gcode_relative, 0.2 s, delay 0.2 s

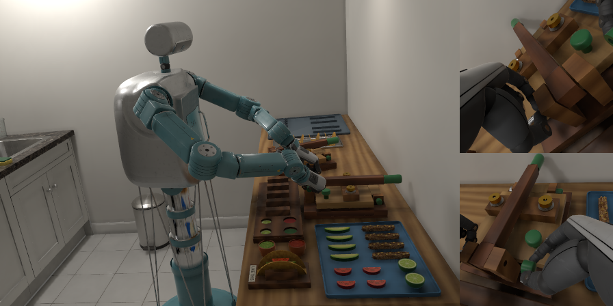R 550 -162 114, -23 71 -67, 94 -2 -34, 6, tips 15 32 124, 16 61 125, 6 45 63. L 553 -24 96, 0 6 -100, -100 1 0, 0, tips 19 -36 107, 21 -53 108, 6 -45 63. Base. Camera 532 -1556 734, -17 93 -31, 98 15 -11

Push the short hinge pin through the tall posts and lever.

T1 G91 G1 X0.0 Y0.0 Z0.0 A0.0 B0.0 C0.0 S0.0
T2 G91 G1 X0.0 Y0.0 Z0.0 A0.0 B0.0 C0.0 S3.2
T2 M100 (thumb) -0.2 3.1 0.1
T2 M100 (index) -0.5 -1.2 0.1
